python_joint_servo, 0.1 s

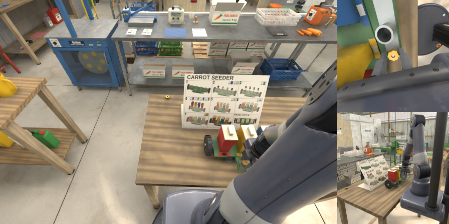R joints 39 20 125 5 32 -139, 284 -164 87, 7 0 -100, -99 -10 -7, 32. Torso joints 534. Base. Camera 18 156 716, 65 2 -76, 4 -100 0
arm.servo_j([0.673, 0.347, 2.179, 0.089, 0.563, -2.422])
arm.gripper.move(0.032)
torso.move(0.534)
base.move(0.000, 0.000, 0.000)

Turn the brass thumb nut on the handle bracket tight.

arm.servo_j([0.674, 0.349, 2.177, 0.094, 0.565, -2.226])
arm.gripper.move(0.020)
